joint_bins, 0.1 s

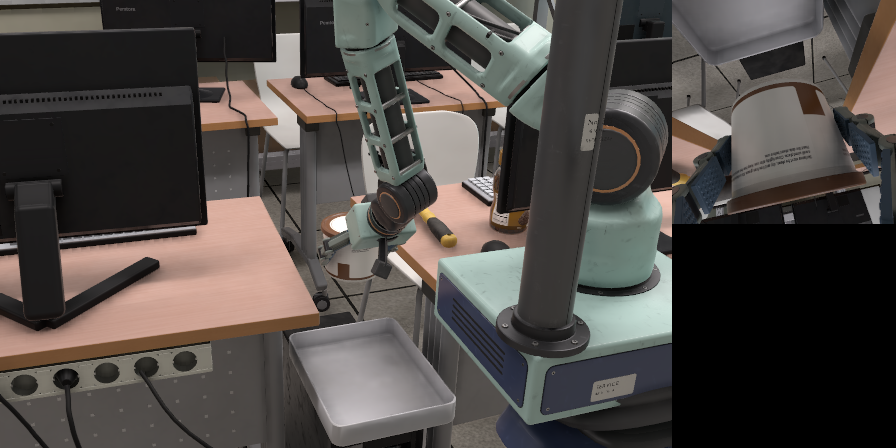R joints -45 53 -21 135 12 -48 25, 510 123 762, 73 2 -68, -2 100 1, 102. Torso joints 323. Camera -605 518 1339, 87 -28 -40, -30 -95 1

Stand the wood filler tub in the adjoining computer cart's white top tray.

130 143 133 124 131 117 131 171 128
